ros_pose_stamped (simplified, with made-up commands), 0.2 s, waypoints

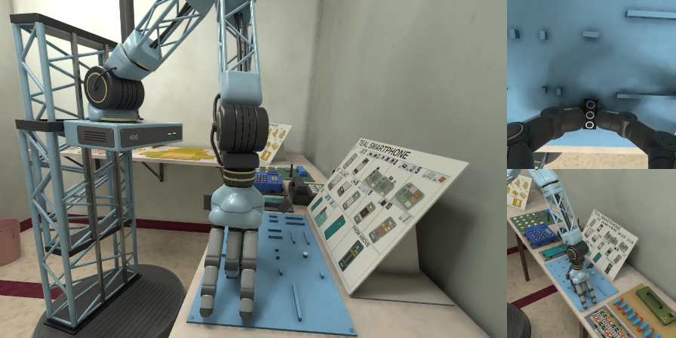R 609 -281 11, 1 -2 -100, 23 -97 2, 11, tips 0 -19 158, 30 116 164, 0 15 160, -30 120 161. Camera 740 -684 314, -25 94 -22, 96 27 6
pose: {position: {x: 0.6086, y: -0.2814, z: 0.0114}, orientation: {x: 0.993, y: 0.115, z: 0.003, w: 0.008}}
gripper: {position: 0.0108}
thumb: {thumb_x: 0.0000, thumb_y: -0.0195, thumb_z: 0.1580}
index: {index_x: 0.0303, index_y: 0.1161, index_z: 0.1636}
middle: {middle_x: 0.0000, middle_y: 0.0146, middle_z: 0.1596}
ring: {ring_x: -0.0303, ring_y: 0.1199, ring_z: 0.1612}

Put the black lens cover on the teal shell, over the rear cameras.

pose: {position: {x: 0.6088, y: -0.2817, z: 0.0120}, orientation: {x: 0.993, y: 0.114, z: 0.003, w: 0.007}}
gripper: {position: 0.0083}
thumb: {thumb_x: 0.0000, thumb_y: -0.0182, thumb_z: 0.1572}
index: {index_x: 0.0303, index_y: 0.1153, index_z: 0.1641}
middle: {middle_x: 0.0000, middle_y: 0.0143, middle_z: 0.1600}
ring: {ring_x: -0.0303, ring_y: 0.1161, ring_z: 0.1638}
